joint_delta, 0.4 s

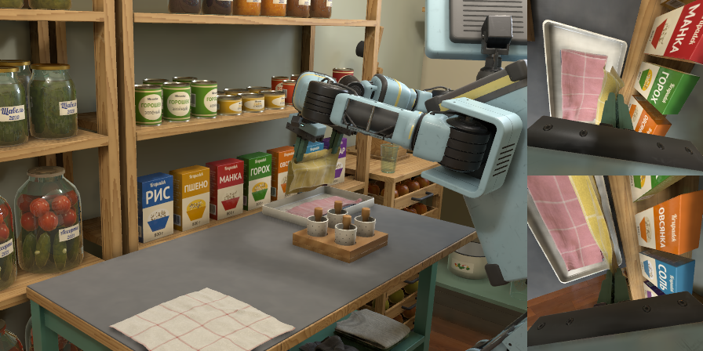R joints 116 18 -79 72 73 -90 -38, 650 -103 171, 26 0 -96, 96 1 26, 2. L joints 129 15 -100 70 -90 79 -35, 649 77 173, 26 0 -97, 97 0 26, 2. Torso joints 395. Base. Camera -481 1490 575, 65 -72 -25, -74 -67 3

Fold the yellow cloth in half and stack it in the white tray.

R492477496458492517478502 L486498496475494489484501 B500500500
